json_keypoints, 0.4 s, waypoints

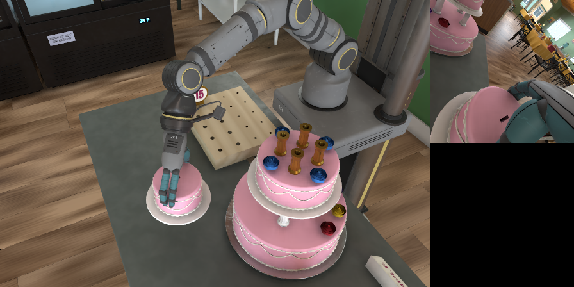R 606 217 972, 0 0 -100, 64 77 0, 81, tips 13 -16 100, 18 95 100, 3 93 104. Base. Camera 733 697 1571, -29 -65 -70, -91 42 -2
{"arm": {"points": [605.4, 217.3, 1091.5, 573.3, 178.5, 971.5, 637.9, 255.6, 971.5], "thumb": [13.1, -15.8, 100.4], "index": [17.6, 94.9, 100.2], "middle": [3.1, 92.9, 103.5]}, "base": [0.0, 0.0, 0.000]}

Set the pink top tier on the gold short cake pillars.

{"arm": {"points": [557.3, 218.6, 1164.1, 537.6, 171.8, 1044.3, 576.4, 264.6, 1043.9], "thumb": [12.1, -11.8, 101.4], "index": [17.4, 91.6, 101.6], "middle": [3.8, 86.3, 104.6]}}
